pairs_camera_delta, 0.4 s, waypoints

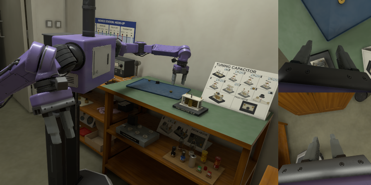R -201 116 566, 25 97 6, -60 20 -77, 31. L 265 -68 1458, -12 91 39, 94 -1 34, 64. Base. Camera 511, 9 -94 -32

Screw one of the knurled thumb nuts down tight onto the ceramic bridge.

R: position x=+0 y=+0 z=+0 | L: position x=-18 y=+2 z=+141 rotation rx=-6.4 ry=+23.2 rz=+6.9 grip=-29 | base forward=+0 left=+0 turn_left=+0.0
